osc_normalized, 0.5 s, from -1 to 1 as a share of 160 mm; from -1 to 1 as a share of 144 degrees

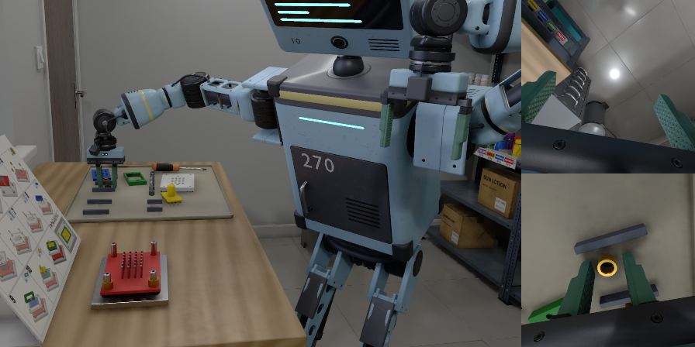R 239 -758 20, -1 0 -100, 73 -69 -1, 33. L 331 277 338, 0 0 -100, 0 100 0, 110. Base. Camera 1110 562 491, -76 -60 -26, -63 77 5

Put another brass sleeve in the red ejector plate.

[-0.002, -0.004, -0.015, 0.000, 0.000, 0.000, 0.75, 0.000, 0.000, 0.000, 0.000, 0.000, 0.000, -1.00, 0.000, 0.000, 0.000]
